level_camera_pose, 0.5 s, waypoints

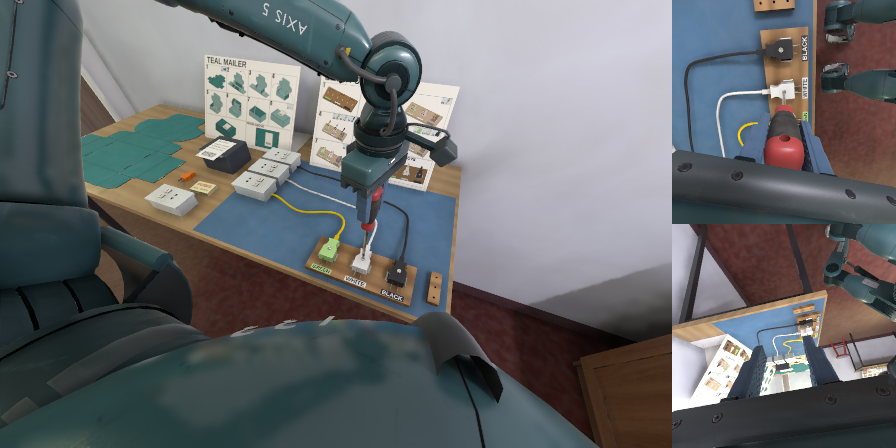R 497 236 176, -61 75 26, -39 1 -92, 44. L 61 281 284, 3 100 -1, -64 1 -77, 33. Base. Head 23 49. Camera 482, 0 75 66, 100 0 0
R624559294439575526461501408044 L515570321503600499436501423033 B500500500 E500500

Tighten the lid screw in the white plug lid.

L515573321502600499423501437000
